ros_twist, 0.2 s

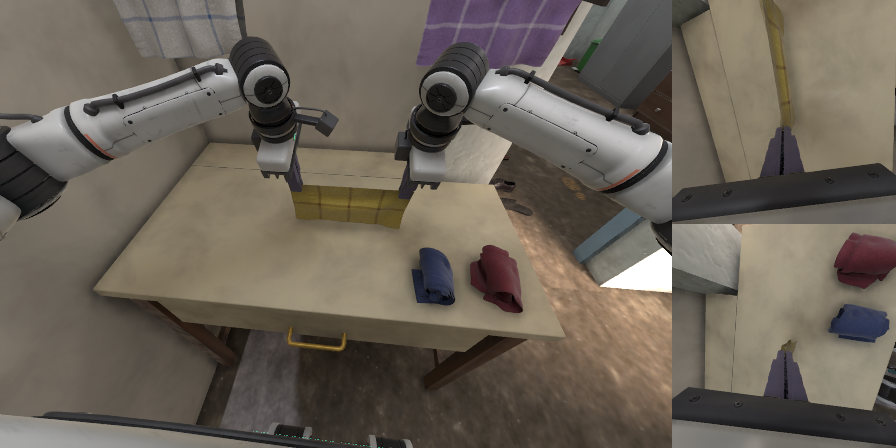R 567 -99 928, 32 0 -95, -95 0 -32, 2. L 569 137 927, 31 0 -95, -95 1 -31, 2. Base. Head 6 49. Camera 148 8 1286, 66 7 -75, 10 -100 0

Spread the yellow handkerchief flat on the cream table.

right_twist: {linear: {x: -0.040, y: -0.001, z: -0.047}, angular: {x: -0.01, y: -0.08, z: -0.04}}
right_gripper: {position: 0.002}
left_twist: {linear: {x: -0.039, y: 0.002, z: -0.044}, angular: {x: -0.01, y: -0.12, z: 0.00}}
left_gripper: {position: 0.003}
cmd_vel: {linear: {x: 0.000, y: 0.000}, angular: {z: 0.00}}
head: {pan: 0.00, tilt: 0.00}
